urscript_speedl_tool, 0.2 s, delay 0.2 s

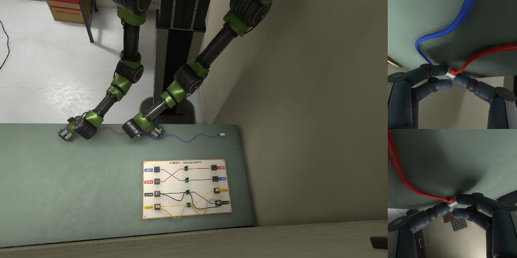R -463 1153 469, -74 67 -8, -15 -28 -95, 6, tips 0 -13 129, 12 14 131, -12 6 129. L 31 1154 523, 74 67 9, -36 28 89, 5, tips 0 12 129, 12 -15 131, -12 -6 129. Base. Camera 1162, 16 89 42, 98 -18 0

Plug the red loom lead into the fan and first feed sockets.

speedl(in_tool([-0.022, 0.006, -0.033, 0.00, -0.01, 0.00]), a=5) # right
rq_move(255) # right
set_thumb([0.000, 0.000, 0.000]) # right
set_index([0.000, 0.000, 0.000]) # right
set_middle([0.000, 0.000, 0.000]) # right
speedl(in_tool([-0.023, -0.009, -0.027, -0.13, 0.47, -0.41]), a=5) # left
rq_move(255) # left
set_thumb([0.000, 0.000, 0.000]) # left
set_index([0.000, 0.000, 0.000]) # left
set_middle([0.000, 0.000, 0.000]) # left
set_base([0.000, 0.000, 0.00])
